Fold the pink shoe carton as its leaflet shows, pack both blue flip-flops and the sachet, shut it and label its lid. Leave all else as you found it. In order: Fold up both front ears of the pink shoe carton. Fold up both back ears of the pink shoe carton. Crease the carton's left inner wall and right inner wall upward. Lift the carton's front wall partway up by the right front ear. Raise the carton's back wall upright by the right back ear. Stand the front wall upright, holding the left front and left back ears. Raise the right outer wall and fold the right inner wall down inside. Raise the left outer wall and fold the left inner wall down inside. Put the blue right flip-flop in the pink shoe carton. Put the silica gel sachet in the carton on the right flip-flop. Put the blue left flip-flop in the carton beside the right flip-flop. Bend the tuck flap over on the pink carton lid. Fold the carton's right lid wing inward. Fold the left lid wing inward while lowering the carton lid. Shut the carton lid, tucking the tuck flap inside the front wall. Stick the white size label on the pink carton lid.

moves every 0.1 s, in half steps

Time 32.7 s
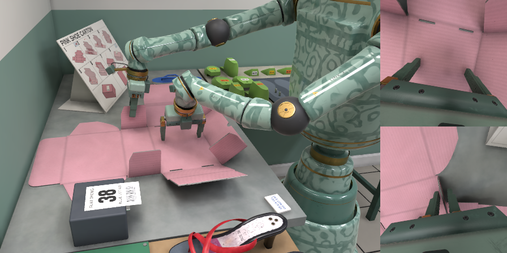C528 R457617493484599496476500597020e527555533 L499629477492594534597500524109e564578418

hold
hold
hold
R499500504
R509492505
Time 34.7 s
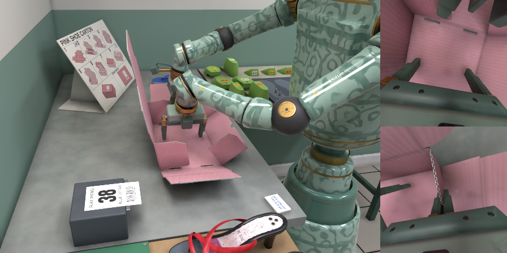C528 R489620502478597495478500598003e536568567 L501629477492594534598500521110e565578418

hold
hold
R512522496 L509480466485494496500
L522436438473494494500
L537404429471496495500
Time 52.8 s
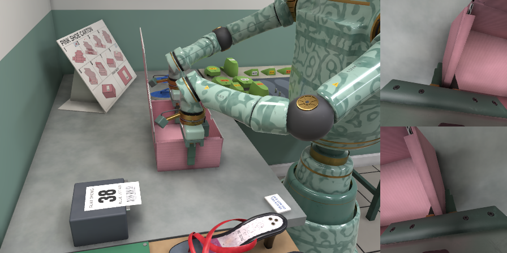C528 R495628503499600500481500598009e534567563 L508625435500600500482500598009e565565391

hold
hold
hold
R500496500
R502468500500500498500 L502510500
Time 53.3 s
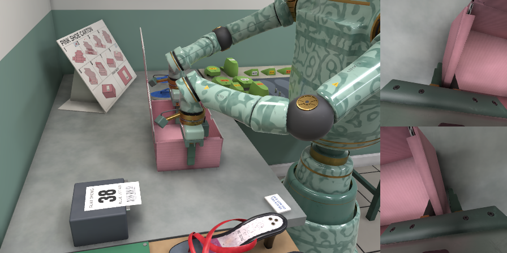C528 R495627503500600500481500598024e534567564 L508625435500600500482500598010e565565391

R504432499 L500520500500500500500
R504404499 L502528500
R501392504502500498540 L502532500
R503402532502500498540 L502532500
R511424567500500500536 L502532500
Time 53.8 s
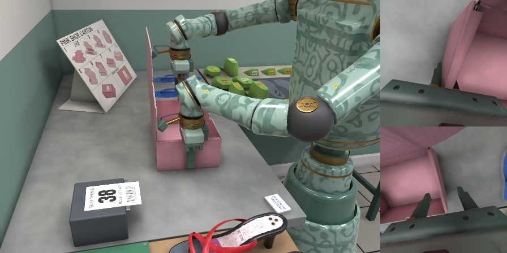C528 R497601507500600500481500598077e530554569 L507628435500600500482500598010e565567392

R512456597
R508480610
R503500615
R498514620502498498500e556500580
R496518620e558502571
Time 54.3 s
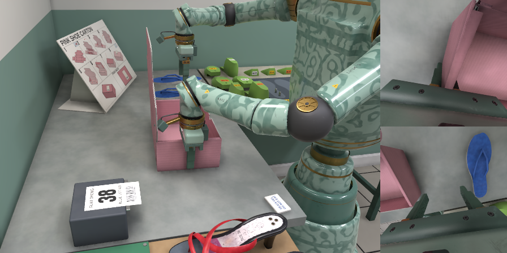C528 R499599538500600500480500598078e542549592 L507628435500600500482500598010e565567393

R495518618
R495518618500498500500
R495520616
R493518617
R493518619502498500500
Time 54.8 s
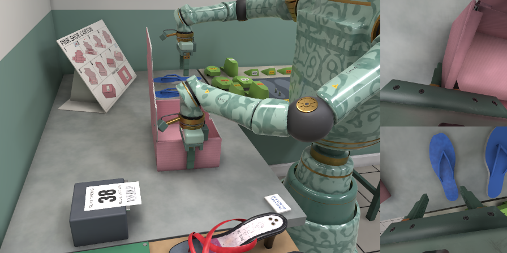C528 R499604570500600500479500598078e558546607 L507628435499600500482500598010e565567392

R495518618
R495518616
R495518616500498500500
R495518616
R495518616502498500500
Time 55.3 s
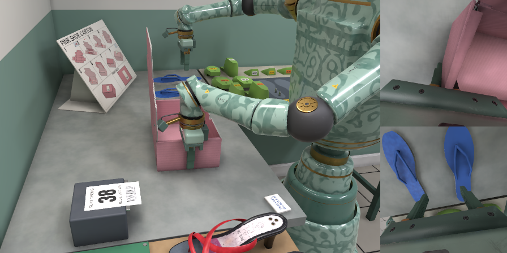C528 R498608602500600499477501597078e567541614 L507628435499600499482500598010e565567392

R496516610502498500500
R498510573
R496504527
R496502501
hold
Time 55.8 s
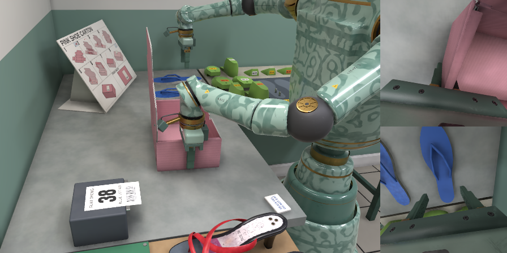C528 R498610615500600500477500597078e569541614 L507628435499600499482500598010e565567392

hold
hold
R495502497
R493502495
hold
hold
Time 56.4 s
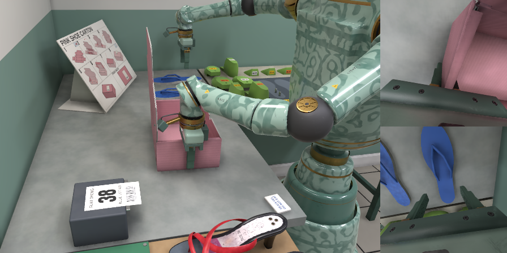C528 R498610614500600500477500597078e568541614 L507628435499600499482500598010e565567392

hold
R499536504 L504510499
R497568509 L504494499
R499568506 L502492500
R503552504
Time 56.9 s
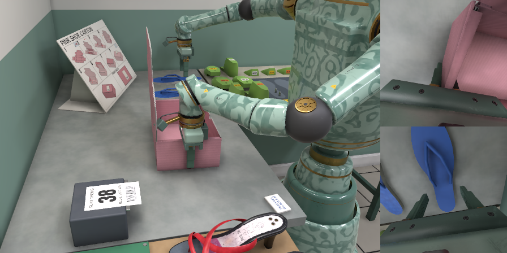C528 R497622615501600500477500597078e567545613 L508627435500600500482501598010e565567392

R504546499 L502496500
R502542500500500500488
R500526500
hold
R502500500
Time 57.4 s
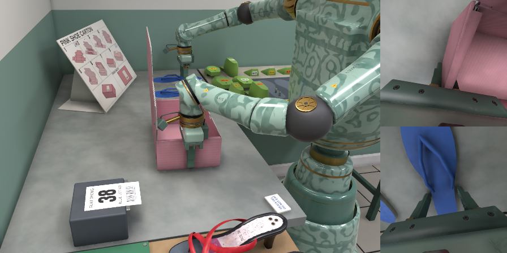C528 R498629615501600500477500597066e565549611 L508627435501600499482501598010e565566392

R502500500500500502461 L500500500500500502515
L500500500
R500500500500500500500
hold
R500494498 L502492500
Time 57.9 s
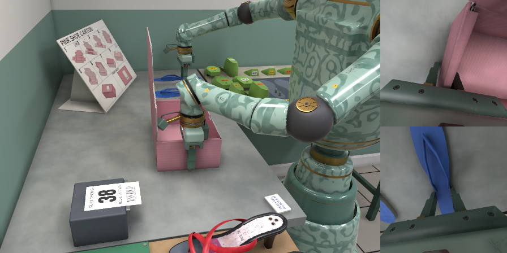C528 R498629616500600500477500597034e565549611 L508627435500600499482501598025e565566392

R500464498 L502446500
R502426500 L502398498500500500538
R503396493500496500504 L506378487
R504388477500490500500 L514386471500502498500
R508414438500472500500 L533420442500510498500
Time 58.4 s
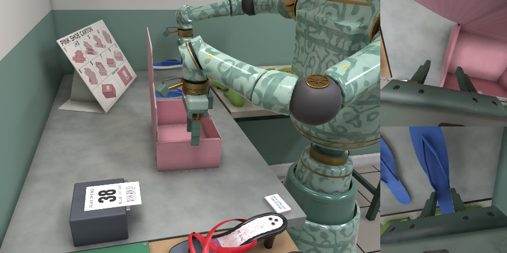C528 R498607612500600501471499596034e569541615 L509601431499600499484500599063e563553385

R512450401500452498500 L556462420502522498500
R514470378500442498500 L575498427502542498500
R515478372498442500500 L585522447500560498500
R518482373498440500500 L588532459500568500500e577534449
R518482373498440498500 L587532459500570500500e580534454
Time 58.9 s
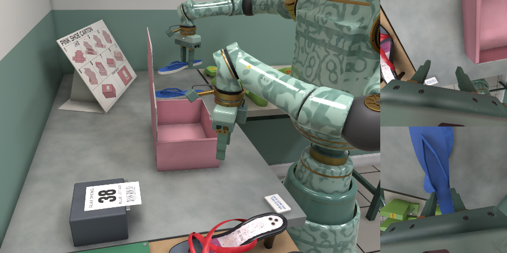C528 R502600580500600501426499567034e567541613 L530603415499600500531500595063e580555367

R517480371498442498500e455522473 L586532457498570498500e582524458
R516482374498442500500 L587532459498568498500
R514484374500446500500 L589532461500568498500
R512488374500452498500 L587532461500568498500
R507494373500462498500 L585532460500570500500
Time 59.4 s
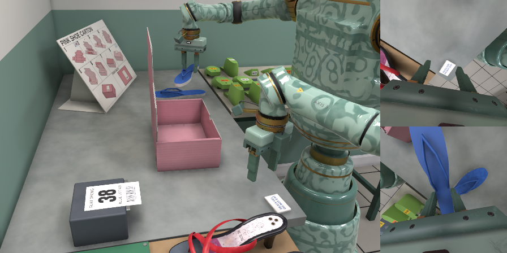C528 R505596545501600501403500524034e552548602 L553612404499600500582501557063e604558356

R505500373497472496500 L579530463500564500500
R503502374497476496500 L551518477500540498500
R501504374499478496500
R501504374500478498500
R501504372498478498500 L500500500500500500500
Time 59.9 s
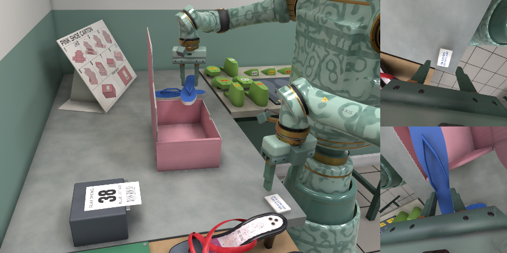C528 R505597511504600502400504502034e534553578 L561615400500600500593500536063e615556352

R503502374498478498500e461516389
R503502374497478496500e471516383
R501504374497478496500e480510380
R501504382498478498500e489506386
R502502429498486500500
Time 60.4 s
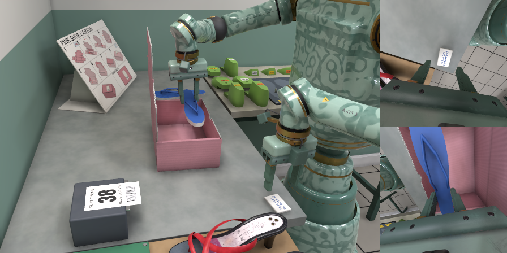C528 R506598479507600502402507482034e526555546 L562615400500600500593500535063e616556352

R502500475498496500500
hold
hold
hold
hold
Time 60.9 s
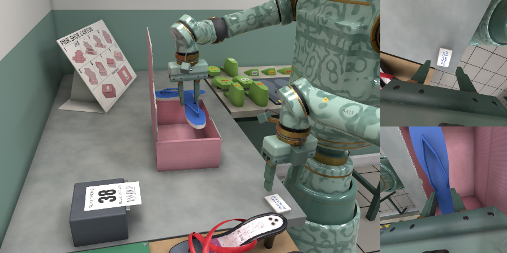C528 R506599478507600502402507481034e526556544 L562615400500600500593500536063e616556352

R502498502
R505498503 L502500500
hold
hold
hold
R502552502 L502536502500498500500
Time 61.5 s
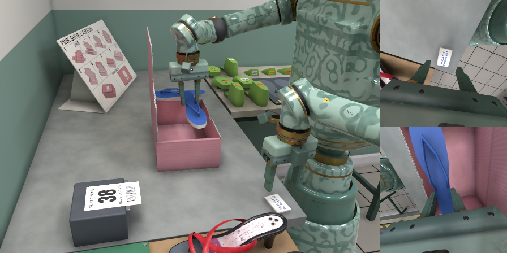C528 R506598478507600502402507482034e526556544 L562615400500600500593500536063e616556352

R507602503 L504570501
R515618506 L502574502
R519600505 L500554502
R517576503e530552499 L502528502
R510554500
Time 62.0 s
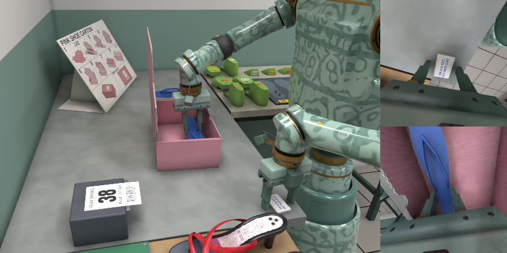C528 R509623479507600502402507482034e534572544 L562630400500600500593500536063e617562355

R504526499
R500508502500500500526 L500500500500500500472
hold
hold
hold
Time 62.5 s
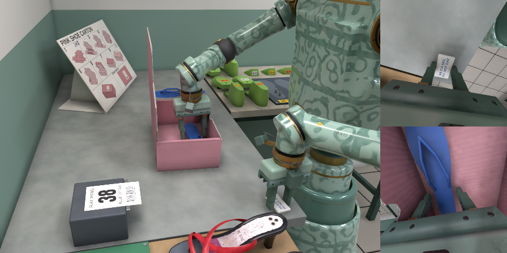C528 R509628479507600502402507482060e536574544 L562630400500600500593500536037e617562355

R500494500 L500494500
R500466500 L498474500
R500432500 L496448499
R498406500 L488420500500498500500
R496392503500498500518 L477404506500492500500
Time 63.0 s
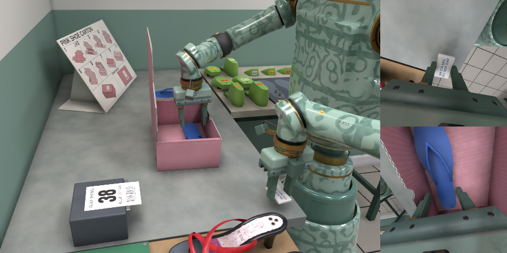C528 R509615479506600502402507482060e531567545 L561620400500600500593500537036e615558353

R494398525500486500500 L460416527502474500500
R495418556498470502500 L446442552504456497500
R498450585496454503500e503484579 L440462567506444497500
R500478608496442503500e520508594 L439472571504440497500
R501492615498436502500e531516600 L441478571504438497500
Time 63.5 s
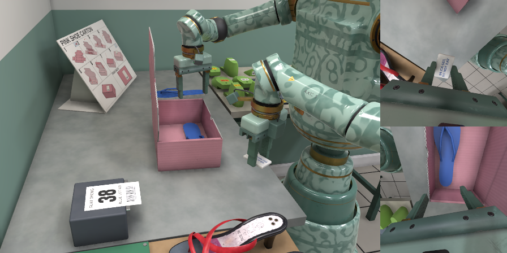C528 R508597492504600501410504457078e530558561 L549606411501600503575498566036e595557359

R501494617499436504500e541514599 L441478571506438497500
R499496618499436504500e551516597 L443478570506438497500
R498502620498436502500e557518590 L443478570504438499500
R493514619498440500500e562524579 L441478571504438499500
R487524616500444500500e566526566 L440478569506440499500
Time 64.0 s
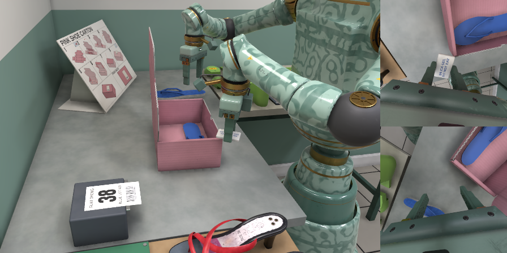C528 R508597527500600499454499411078e544564586 L531599432500600507520493598036e574554372

R484532614500446502500 L440480569506440499500
R484534614500446502500 L444480564504442499500
R484534614502446500500 L466486540502464500500
R482534614502446500500e555528525 L488494514
R484532612500448502500e551534514
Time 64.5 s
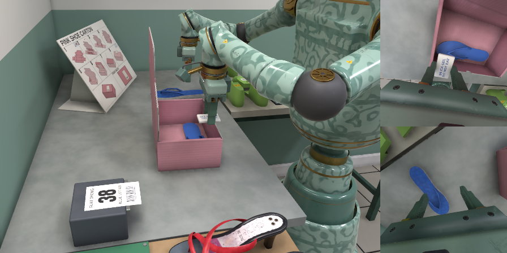C528 R503606558500600499503499400078e560570597 L520596445498600509482491598036e564550382

R487532606500452502500e541532505
R491520568502470500500e522520500
R498508525502488500500e506508497
hold
R502500498
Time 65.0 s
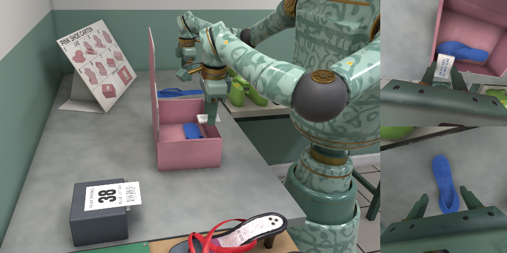C528 R501610572500600500527500404078e566575598 L520596445498600510482490598036e564550382

L499500508
L488504549e476508540
L475506591e456510578
L468508613e452506599
L467508617e459502606
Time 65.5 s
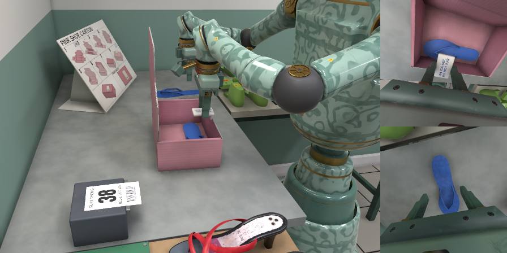C528 R501610572500600500527500404078e566575598 L515597461499600509483491598036e556552396

L469508617e466500611
R502504498 L470514610e476504609
R499534494 L476544585
R496564490 L485576557502498502500
R498564490 L492594528
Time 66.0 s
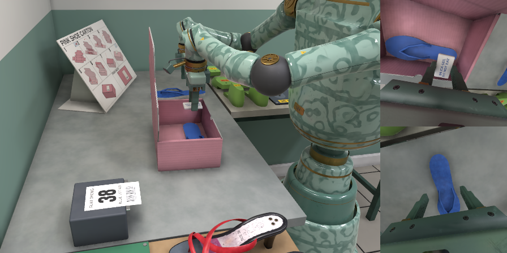C528 R501617571500600500527500404078e567580594 L508607486499600509482491598036e552556422

R501552494 L497594509
R502546498e514530471 L500578500
R502542500500500500488 L502558498
R502526500 L502532498
R500506500
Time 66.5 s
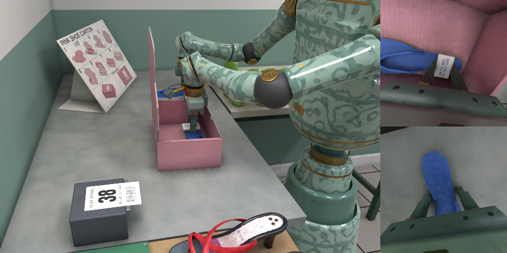C528 R501629571501600500527499404066e570587588 L508625487499599510482490598036e556565426

R500498500500500502500 L500500500
R500498500500500502461 L500498500500500500516
hold
hold
hold
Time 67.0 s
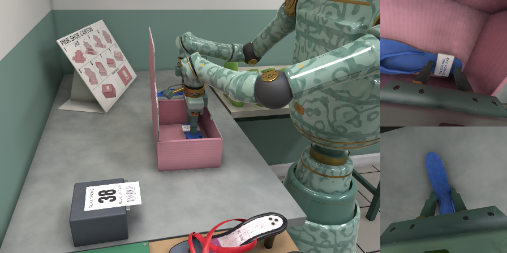C528 R501629571500600500527500404035e570587588 L508626487498599510482490598052e556565426

R502494500 L500494500
R500462500 L502468500
R500424500500502500500 L502436498
R501392494500506500500 L502406498
R505384481500514500504 L501388494500504502500
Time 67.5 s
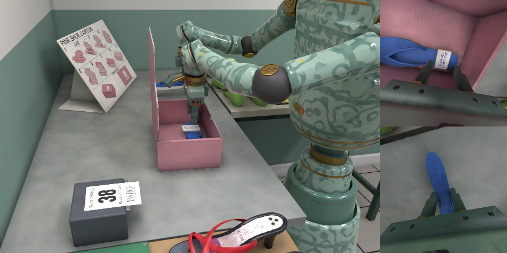C528 R501615570499600500525500403034e566579595 L508613486498599510482490598052e553559424

R510412452500536500500 L501394467505514505500
R518448424498556498500e465454510 L501414433512526510484
R521468409498566498500e463472494 L501432407516534513500
R521474407500570500500e459476486 L501444394519540515500
R521478407500570500500e454476477 L500448392519544515500
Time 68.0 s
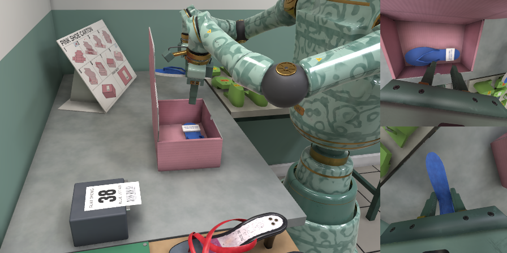C528 R505601551499600501476500403033e557566598 L508591468491597522507478597036e555554400

R523478405500570500500e450476470 L502448390519544517500
R521478405500570500500e449478464 L502450390519542517500
R519478404498566500500e448480454 L502450390519542517500
R506486392496558503500e443490436 L501448394521544519500
R494492377495546507500e442500416 L496448403524542524500
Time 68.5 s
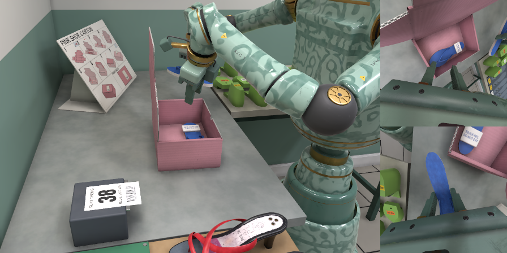C528 R509596525499600500424499435033e542561586 L508577440489589544549466580036e569555378

R485496373495536509500e447508401 L483452434530536534500
R479498372496530511500 L474454468537530540500
R477502374494528511500 L469458487540524544500
R477502372494528513500 L466456491542524546500e510550521
R477502372494528513500 L466456493542524546500e499544531
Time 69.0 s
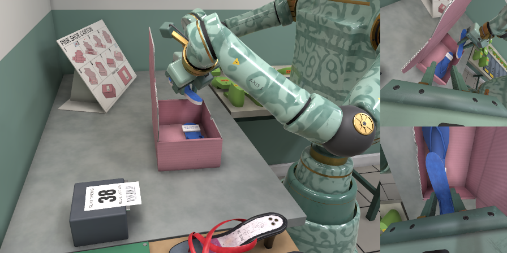C528 R504596494491600498410491458033e530562557 L502566430478566572578468554036e576565376

R477502372494526511500 L468456493542522546500e492534536
R477500372494526511500 L472454490542522546500e484524539
R481500384494526513500 L470456489540522544500
R488500427495516509500 L451460486535520541500
R496500474 L439466488530516534500
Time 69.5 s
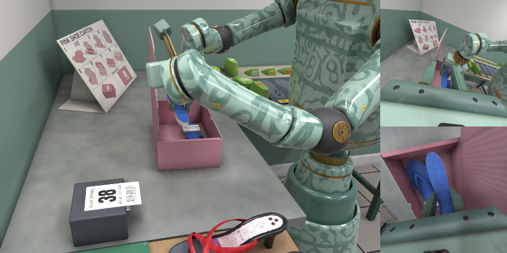C528 R498597460480598497404480481033e530560529 L491553425479520596597492523036e569568386

R498500500 L457478499517510519500
hold
hold
hold
R498552498
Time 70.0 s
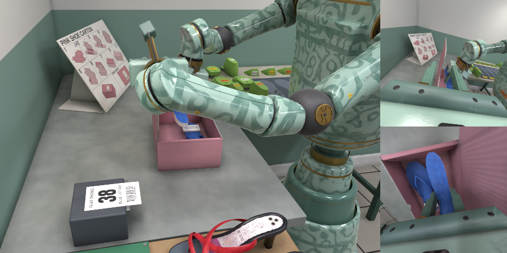C528 R497597460480598497404479481033e530561529 L486550425482510598598498518036e564562390

R495604495
R489616494
R485600496
R489578498
R494554501
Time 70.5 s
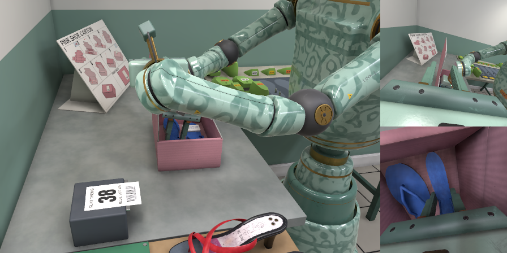C528 R494623459480598497404480481033e536571526 L486550425482511598598498519036e564562390

R498526500
R500508502500500502530
hold
hold
hold
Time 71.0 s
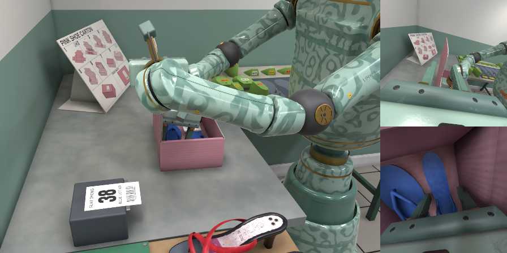C528 R494626459479598497404479481063e537573526 L486550425482511598598498519036e564562390

R502494500
R506468501
R512434502
R521406505
R526392510500500498500
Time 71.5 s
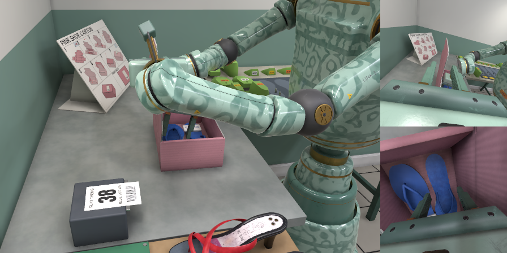C528 R497614459479598496404478482063e535570528 L486550425482511598598498519036e564562390

R523396527497500494500
R512406549492500491472
R499428577486498486500
R488448597483498483500
R483458606481498481500e501496605
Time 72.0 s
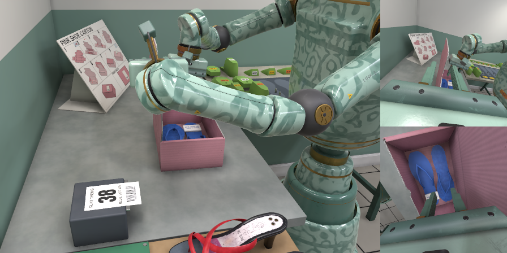C528 R499592475487598487403485482035e529562546 L486550425482511598598498519036e564562390

R483458608481498481500e509496602
R484458610481498481500e514490599
R481456607479498481500e517484590
R470450598475498482500e516480574
R458442588473498484500e511476557
